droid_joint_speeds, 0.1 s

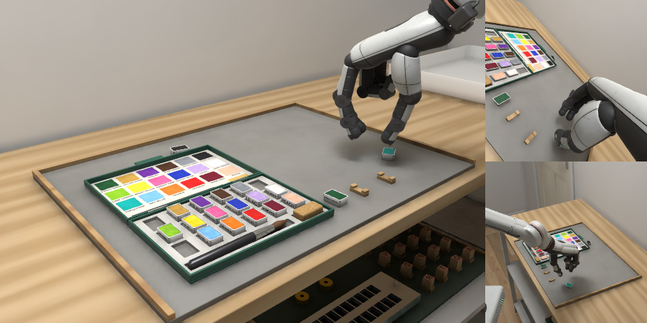R joints -2 -13 129 27 46 -80, 499 118 72, 6 -1 -100, 71 70 4, 30, tips 21 41 177, 34 92 178, 9 92 178, -14 57 94, -30 55 84. Torso joints 324. Base. Camera -175 458 339, 90 -17 -41, -19 -98 -1

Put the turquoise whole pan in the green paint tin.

[0.32, 0.25, -0.14, 0.04, -0.05, 0.14, 0.78, 0.000, 0.000, 0.000, 0.000, 0.000, 0.000, 0.000, 0.000, 0.000, 0.000, 0.000, 0.000, 0.000, 0.000, 0.000, 0.000, 0.000, 0.000, 0.00]
